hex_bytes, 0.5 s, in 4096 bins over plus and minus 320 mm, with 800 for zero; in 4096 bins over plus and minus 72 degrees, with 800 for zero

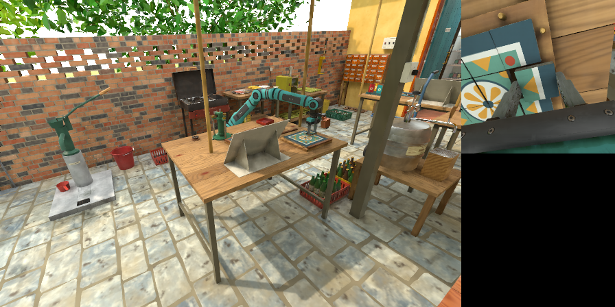R 625 645 1603, -1 100 -1, 86 1 51, 57. Base. Camera 697, -2 45 89, 100 5 0

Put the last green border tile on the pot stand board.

7FE7FF8238008008008FF800800800
